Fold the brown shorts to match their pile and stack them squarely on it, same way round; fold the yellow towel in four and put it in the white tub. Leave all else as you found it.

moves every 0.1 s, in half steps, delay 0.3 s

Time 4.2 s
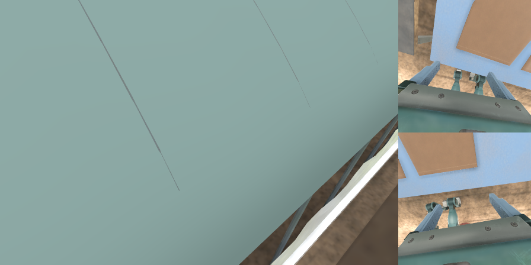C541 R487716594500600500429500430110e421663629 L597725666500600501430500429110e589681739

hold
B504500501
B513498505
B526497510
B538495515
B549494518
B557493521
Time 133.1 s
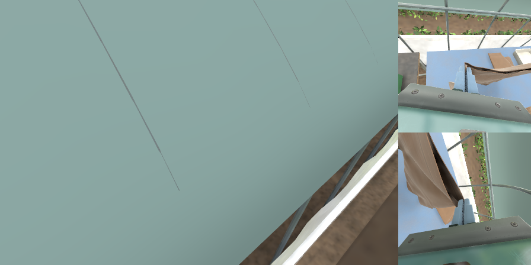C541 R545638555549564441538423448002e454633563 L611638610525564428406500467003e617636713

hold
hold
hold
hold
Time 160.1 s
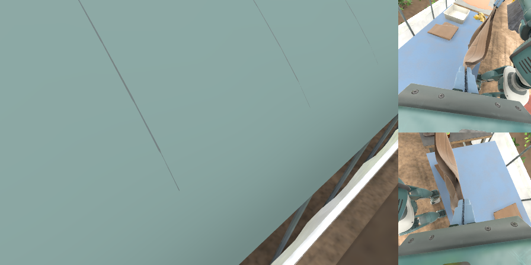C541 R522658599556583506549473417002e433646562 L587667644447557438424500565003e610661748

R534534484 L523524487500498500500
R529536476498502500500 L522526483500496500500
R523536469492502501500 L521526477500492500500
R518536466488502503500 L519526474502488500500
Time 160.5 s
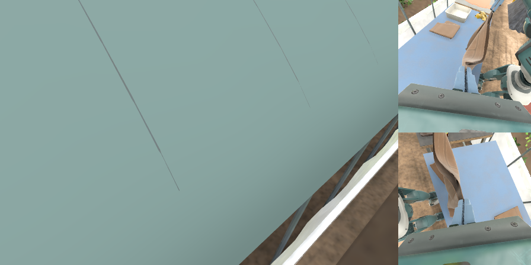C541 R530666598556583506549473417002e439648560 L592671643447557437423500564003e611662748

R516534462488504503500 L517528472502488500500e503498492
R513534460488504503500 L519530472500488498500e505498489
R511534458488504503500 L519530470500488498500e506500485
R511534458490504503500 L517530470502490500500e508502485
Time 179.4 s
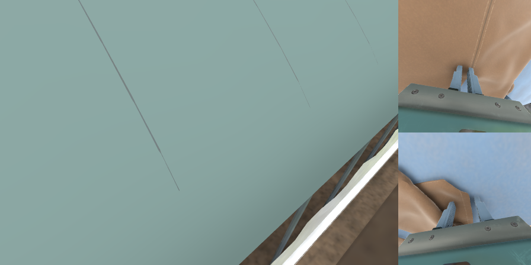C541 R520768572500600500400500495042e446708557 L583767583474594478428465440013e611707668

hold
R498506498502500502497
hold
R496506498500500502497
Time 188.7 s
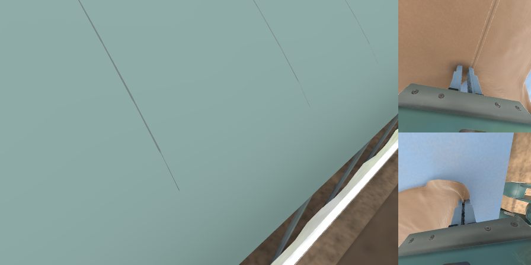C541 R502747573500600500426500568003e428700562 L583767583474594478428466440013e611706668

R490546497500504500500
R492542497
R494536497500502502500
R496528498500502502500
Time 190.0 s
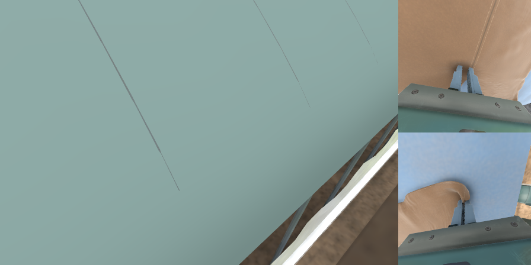C541 R499765573500600500430500571003e424707563 L583767583474594478428466440013e611706668

hold
hold
hold
hold
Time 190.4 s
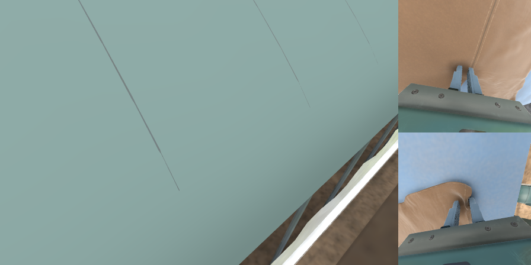C541 R498765573500600500430500571032e424707563 L583767583474594478428466440013e611706668

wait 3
R498504502
R491508509
R482508520
R474504531
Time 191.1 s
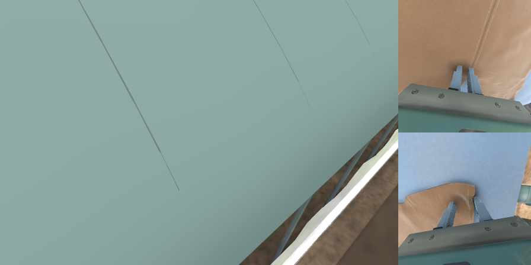C541 R499765573500600500430500571043e424707563 L583767583474594478428466440013e611706668

R476496531500496500500
R485486526500486500500
R496474521500480500500e500482502
R504462516500478502500e507482495
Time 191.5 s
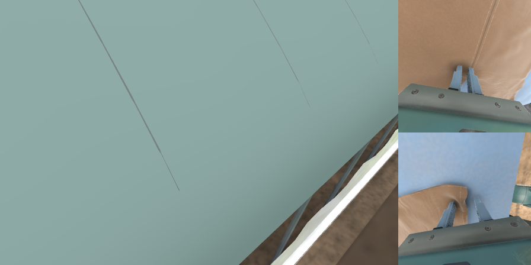C541 R494766578500600500429500571043e420707565 L583767583474594478428466440013e611706668

R509462511500474502500e513484492
R511474509502470500500
R515484506502470500500
R521488508500470500500
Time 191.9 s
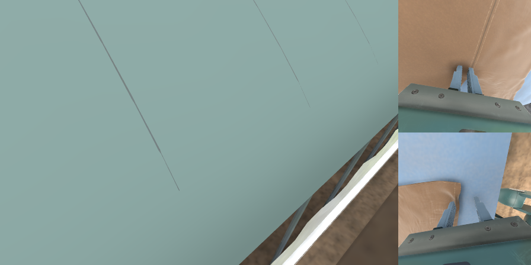C541 R493760582500600500420500560043e421704565 L583767583474594478428466440013e611706668

R527488509500468500500
R531488510500468500500
R536486512500470500500
R542486513500470500500
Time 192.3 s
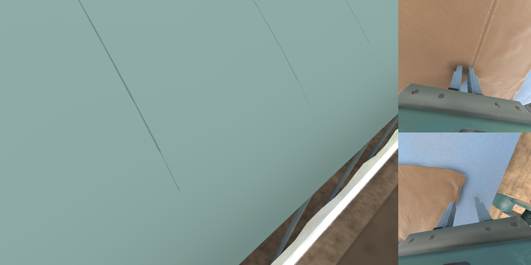C541 R497756584500600500408500540043e426703563 L583767583474594478428466440013e611706668

R544488515500470500500
R546488515500470500500
R548488514500470500500
R550488514500472500500
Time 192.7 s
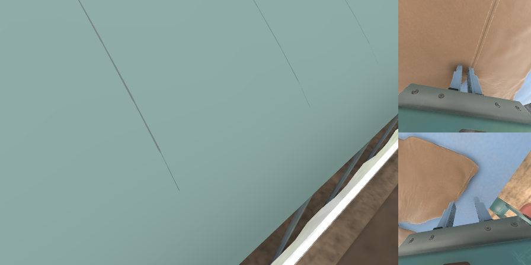C541 R505753587500600500402500518043e436700559 L583767583474594478428466440013e611706668

R546488515500474500500e556482495
R540490513500478500500
R533492510500482500500
R525494507502486500500
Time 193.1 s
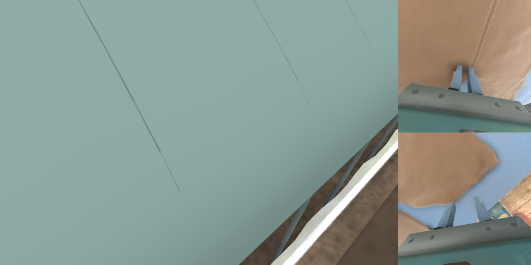C541 R515750590500600500400500496043e449698557 L583767583474594478428466440013e611706668

R515496504502492500500
R506500501
hold
hold
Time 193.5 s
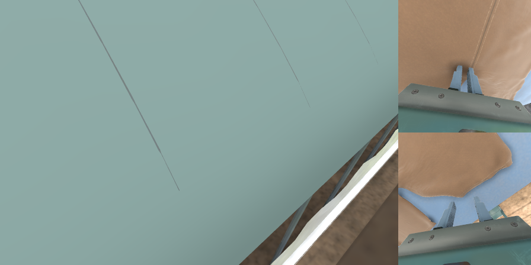C541 R521748592500600500401500484043e455696557 L583767583474594478428466440013e611706668

R500504498500506500500
R500510498500516500500
R500516498500524500500
R500518498500530500500
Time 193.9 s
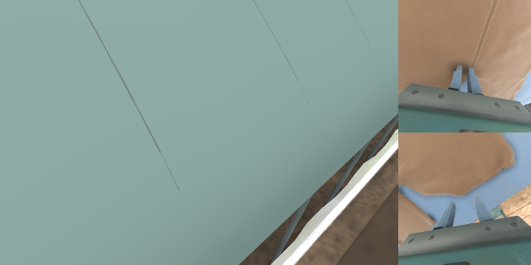C541 R522748592500600500401500485043e455696557 L583767583474594478428466440013e611706668

R500520498500534500500
R500520500500536500500
R500518500500534500500
R500518498500534500500
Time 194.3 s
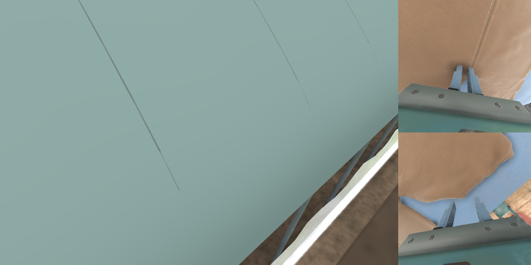C541 R521752592500600500400500506043e455698557 L583767583474594478428466440013e611706668

R500518498500534500500
R500516500500534500500
R500516500500534500500
R500516500500534500500
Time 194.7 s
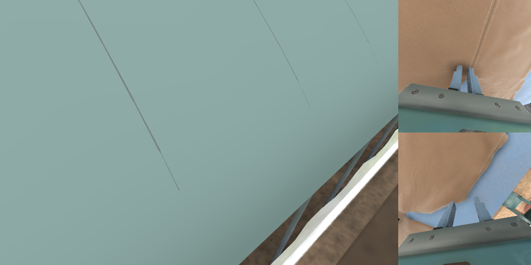C541 R521756592500600500405500531043e455699557 L583767583474594478428466440013e611706668

R500520498500532500500e500500500
R500524498500532500500
R502528498500530500500
R502532500500524500500
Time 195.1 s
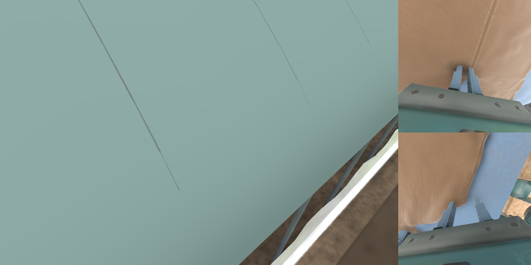C541 R521759592500600500416500554043e455700557 L583767583474594478428466440013e611706668

R502526500500518500500
R500518500500514500500
R500514498
R500514498
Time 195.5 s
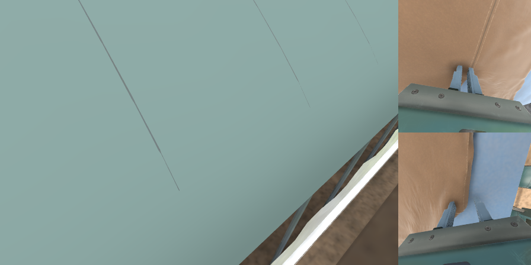C541 R521765592500600500427500569043e456703556 L583767583474594478428466440013e611706668

R500512500
R500512500
hold
R500510500502500502500
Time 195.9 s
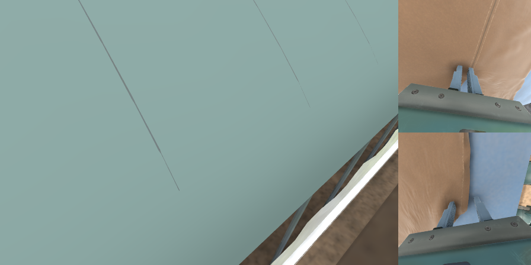C541 R521767592500600499430501571043e456704556 L583767583474594478428466440013e611706668

hold
hold
R498510500502500502497
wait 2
R498510500502500504497
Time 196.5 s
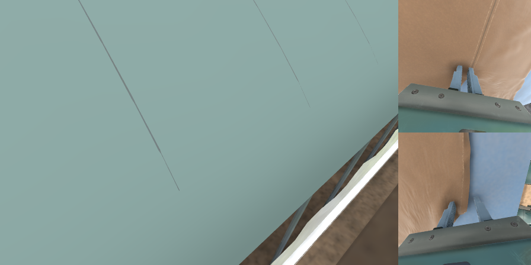C541 R521768592501600499430501571042e455704556 L583767583474594478428466440013e611706668

hold
R498510500502498504497
hold
R496510502502500504497
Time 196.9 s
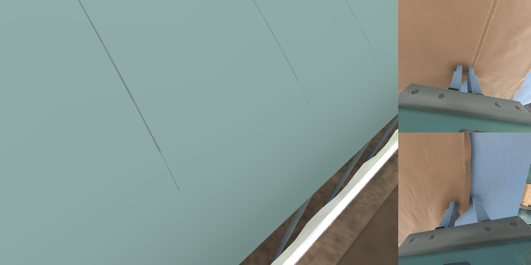C541 R522768592501600499430502571038e455704556 L583767583474594478428466440013e611706668

hold
R496510502502500504497
hold
R498510500502498504497
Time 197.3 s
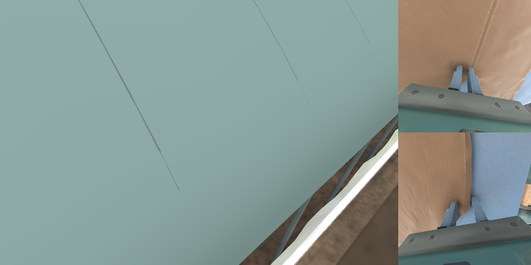C541 R522768592501600499430501571033e455704556 L583767583474594478428466440013e611706668

hold
R496510502502500504497
hold
R496510502500500504497
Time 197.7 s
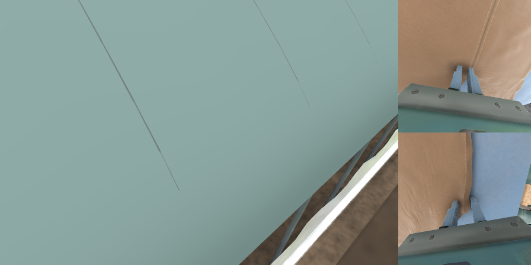C541 R522767592501600500430501571028e456704556 L583767583474594478428466440013e611706668

hold
R498510500502498502497
hold
R496510502502500504497
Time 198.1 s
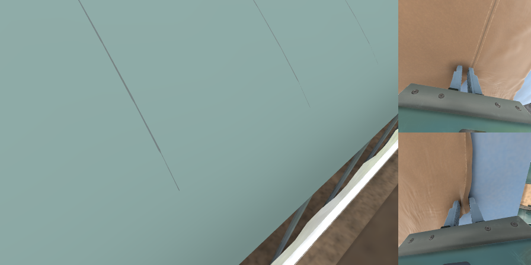C541 R522767592501600499430501571023e456704556 L583767583474594478428466440013e611706668

hold
R496510500502500504497
hold
R498510500502498502497
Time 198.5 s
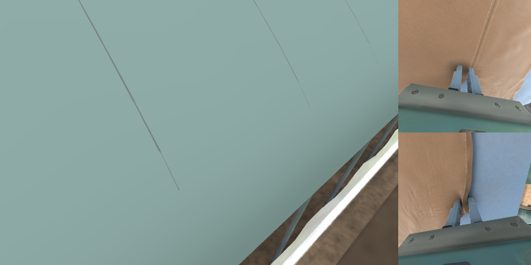C541 R522767592501600499430501571019e456704556 L583767583474594478428466440013e611706668

hold
R496510502500500504497
R496510502500500504500
R496510502502500504497
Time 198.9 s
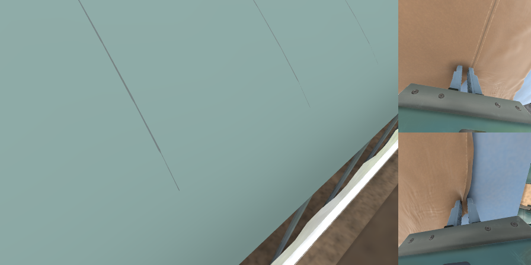C541 R522767592501600500430501571014e455704556 L583767583474594478428466440013e611706668

hold
hold
R496510500500498502500
hold
